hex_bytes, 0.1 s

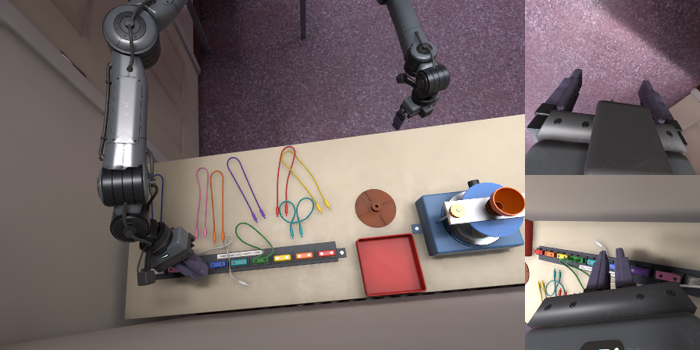R -241 755 58, 43 80 -41, -88 29 -37, 14. L 375 1009 566, 0 100 0, -90 0 -44, 94. Base. Camera 1638, -12 93 35, 99 12 0

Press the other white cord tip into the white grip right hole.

80D7C884C8B382F5E9DB0800800800800800800000800800800
